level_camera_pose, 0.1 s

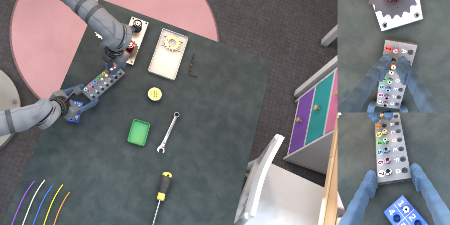R -24 1553 598, 51 67 54, 73 0 -68, 59. L 63 1530 703, 0 100 0, 73 0 -68, 10. Camera 1576, 17 93 33, 98 -18 0
R494888400551567554573500432059 L516882426500600500573500432010

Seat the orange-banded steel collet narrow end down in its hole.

R494888400551567554573500432054 L516885425500600500573500432009
